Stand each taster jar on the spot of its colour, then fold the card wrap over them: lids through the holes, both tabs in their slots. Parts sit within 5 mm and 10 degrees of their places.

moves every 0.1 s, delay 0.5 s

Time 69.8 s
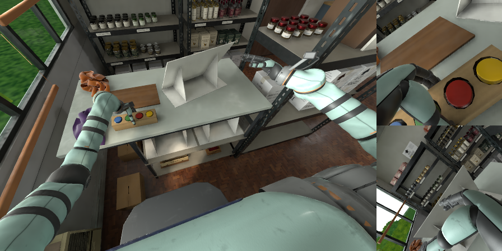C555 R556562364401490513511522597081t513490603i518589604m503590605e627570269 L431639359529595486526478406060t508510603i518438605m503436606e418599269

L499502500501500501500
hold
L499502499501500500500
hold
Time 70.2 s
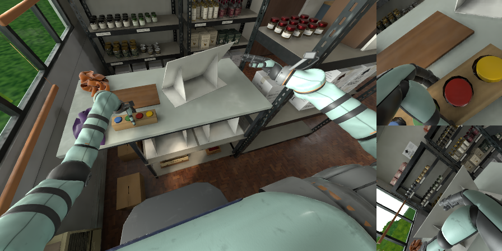C555 R556562364401490513511522597081t513490603i518589604m503590605e627570268 L431640358531593481526473407060t508510603i518437605m503436606e418597270

hold
Lt500499500i500493500m500493500
Lt499497501i500479499m500482500
Lt499494502i500478499m500482500
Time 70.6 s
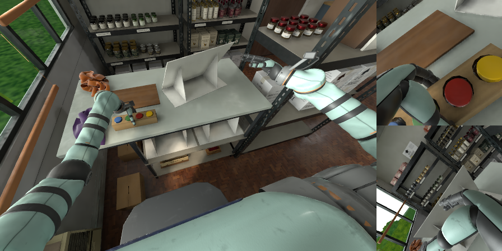C555 R556562364401490513511522597081t513490603i518589604m503590605e627570269 L430640359530593481526473407061t508510602i518438605m503437605e418597271

Lt499492502i500487499m500481499
Lt499491502i500501500m500480498
Lt499491501m500482498
Li500505501m500499501
Lt499494501m499505502
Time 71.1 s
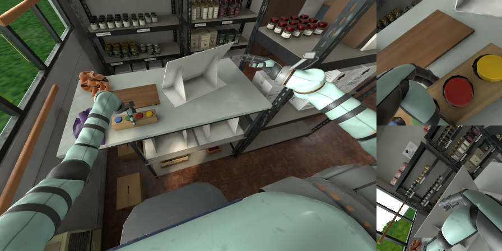C555 R556562364401490513511522597081t513490603i518589604m503590605e627570269 L430641358531593481526473407067t509511602i518431605m504433605e418597271

Lt499494502
Lt501495502
Lt502495502
Lt503494501
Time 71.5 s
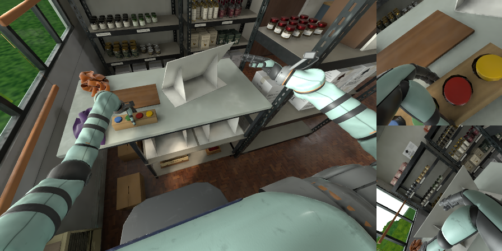C555 R556562364401490513511522597081t513490603i518589604m503590605e627570269 L430640359530593481526473407077t508507603i518421605m504413604e418597271

L500501499t502495501
L500495498t500499501m500500501
L501487496501500499500t499502500i500499500m500499500
L501477496505500497500t499503499i500498500m500497499
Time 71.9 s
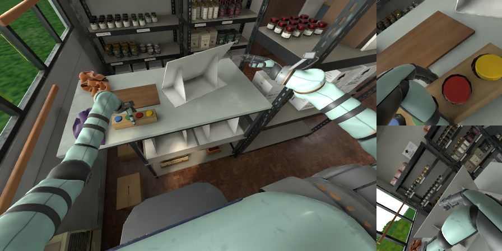C555 R556562364401490513511522597081t513490603i518589604m503590605e627570269 L430640359530594482526473407074t508506604i518423605m504417605e418597271

L500471494509499495500t500505499i500493500m500495499
L499468490511499494500t502505499i500488499m500493500
L499466488511499493500t503504499
L499468486511499493500t503501500i499495499m500497500
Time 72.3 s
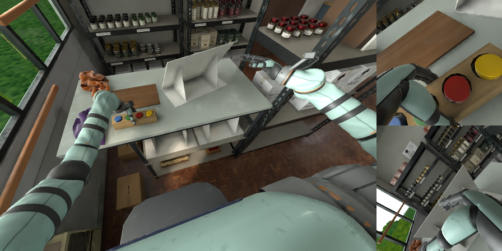C555 R556562364401490513511522597081t513490603i518589604m503590605e627570268 L431638358531593482526473407072t509506604i518423605m503418606e418598270

L499472486510499494500t502500500
L500476487509499494500
L500480488507499495500t501500500
L499484489506500496500
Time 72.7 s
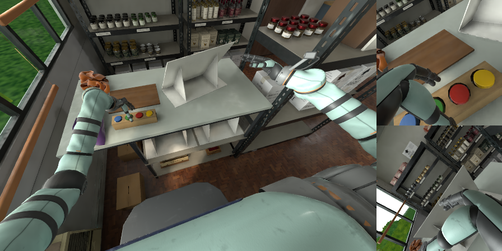C555 R556562363401490513511522597081t513490603i518589604m503590605e627570268 L431627355537593495526484405081t510510603i519413605m503412605e415601265

L499488491504500497500
L499492494502500498500
hold
hold
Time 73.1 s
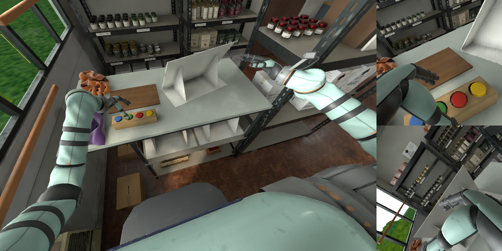C555 R556562364401490513511522597081t513490603i518589604m503590605e627570268 L431615351545589509527496404081t512510603i518411604m503410605e413606258

hold
L500499499
hold
hold
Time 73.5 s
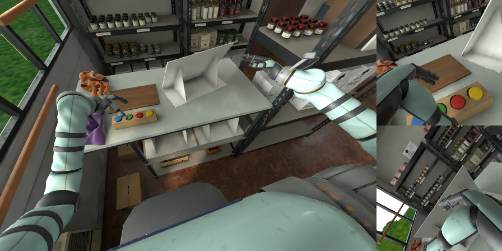C555 R556562364401490513511522597081t513490603i518589604m503590605e627570268 L431611348548587514527500404081t512511603i518411604m503410605e412608254

hold
hold
hold
hold
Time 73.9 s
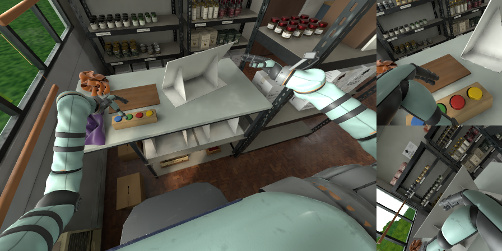C555 R556562364401490513511522597081t513490603i518589604m503590605e627570268 L431611348548587513527500404081t512511603i518411604m503410605e412608254

hold
hold
hold
